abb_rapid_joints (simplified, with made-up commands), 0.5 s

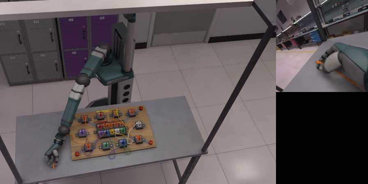R joints -44 84 47 -20 73, 650 616 10, 10 89 -45, 99 -11 0, 2, tips 16 35 123, 16 59 124, 6 45 63. Torso joints 674. Base. Camera 693 1546 1846, -35 -54 -77, -89 44 10
MoveAbsJ [-43.7,83.8,47.4,-20.2,73.3], v10, fine, tool0;
g_MoveTo 1.6;
Set_thumb [16.1,35.0,122.9];
Set_index [16.1,58.6,124.3];
Set_middle [6.4,44.6,63.3];
Set_torso [673.7];
Set_base [0.0,0.0,0.0];

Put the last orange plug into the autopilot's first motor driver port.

MoveAbsJ [-45.4,80.3,58.7,-30.4,75.5], v100, fine, tool0;
g_MoveTo 0.0;
Set_thumb [15.8,41.1,121.1];
Set_index [17.3,49.7,121.3];
Set_middle [6.4,44.7,63.2];
